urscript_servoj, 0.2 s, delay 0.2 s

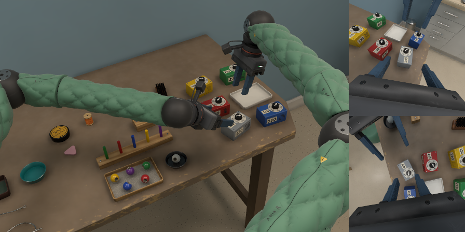R joints 108 27 -109 67 -57 89 77, 945 -153 190, -19 16 -97, 65 76 0, 42. L joints 94 26 -97 107 -140 58 -107, 852 -110 131, 73 -35 -59, -44 -90 0, 84. Torso joints 556. Camera 32 -367 927, 66 33 -68, 39 -92 -7
servoj([1.8789, 0.4677, -1.9104, 1.1652, -1.0031, 1.5520, 1.3408]) # right
rq_move(157) # right
servoj([1.6335, 0.4569, -1.6894, 1.8705, -2.4477, 1.0203, -1.8699]) # left
rq_move(60) # left
set_torso([0.556])

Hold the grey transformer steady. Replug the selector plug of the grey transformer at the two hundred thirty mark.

halt
